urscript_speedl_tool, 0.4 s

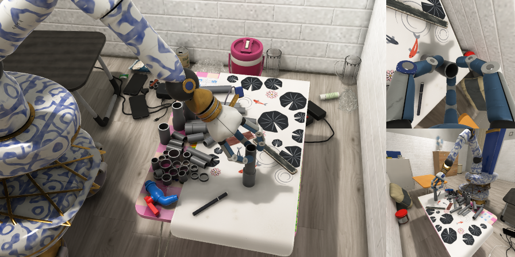R 97 796 723, 62 78 -9, 27 -32 -91, 26, tips 0 -22 146, 16 10 145, -19 12 146. Camera 1236, -4 70 71, 100 6 0

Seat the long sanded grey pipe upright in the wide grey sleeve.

speedl(in_tool([0.002, 0.001, -0.003, 0.00, 0.00, 0.00]), a=5)
rq_move(212)
set_thumb([0.000, -0.008, 0.002])
set_index([0.004, 0.000, 0.001])
set_middle([-0.008, 0.009, 0.003])
